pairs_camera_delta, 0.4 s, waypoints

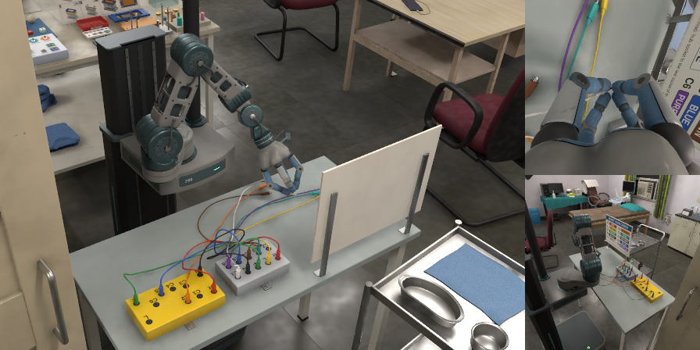R 91 40 1962, 49 84 22, 5 22 -97, 9, tips 0 -17 156, 12 0 153, 0 12 153, -17 0 156. Base. Camera 1289, 5 -80 -60

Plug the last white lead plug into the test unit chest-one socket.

position x=-17 y=+25 z=-40 rotation rx=-3.0 ry=+20.7 rz=+13.3 grip=-9 thumb thumb_x=+0 thumb_y=+5 thumb_z=-2 index index_x=-1 index_y=+0 index_z=+0 middle middle_x=+0 middle_y=-2 middle_z=-1 ring ring_x=+8 ring_y=+0 ring_z=-4 | base forward=+0 left=+0 turn_left=+0.0
